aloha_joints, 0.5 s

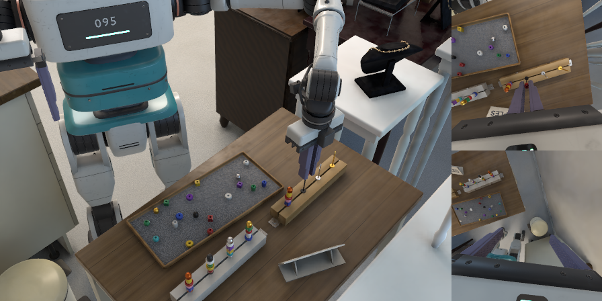R joints 142 36 -114 89 -50 101 -132, 425 -200 384, 0 0 -100, 0 -100 0, 128. L joints 103 62 -108 92 -84 83 -134, 479 383 106, 0 0 -100, -31 95 0, 11. Torso joints 388. Camera 1153 -35 966, -66 21 -72, 30 95 0
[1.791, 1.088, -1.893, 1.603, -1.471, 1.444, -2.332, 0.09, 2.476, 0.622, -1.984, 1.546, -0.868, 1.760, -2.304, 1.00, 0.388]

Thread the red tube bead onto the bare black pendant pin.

[1.779, 1.086, -1.895, 1.604, -1.476, 1.432, -2.328, 0.06, 2.476, 0.622, -1.984, 1.546, -0.868, 1.760, -2.304, 1.00, 0.388]
